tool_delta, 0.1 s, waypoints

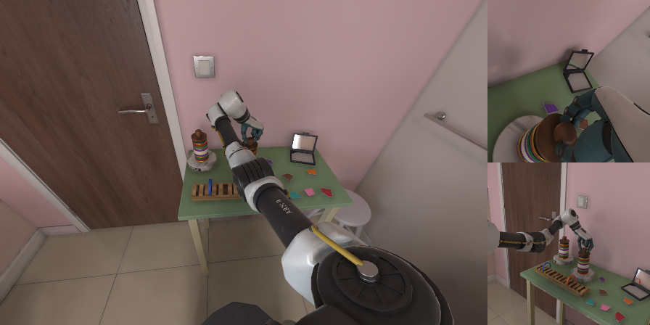R 49 461 686, -2 100 0, 86 1 51, 24, tips 13 27 124, 24 66 125, 6 66 124, -10 43 56, -22 42 51. Head -41 38. Camera 649, 3 66 75, 100 -5 0

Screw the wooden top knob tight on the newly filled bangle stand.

R499500500500500515485t502518494i498492498m501492498r500500500l501499501 E502499
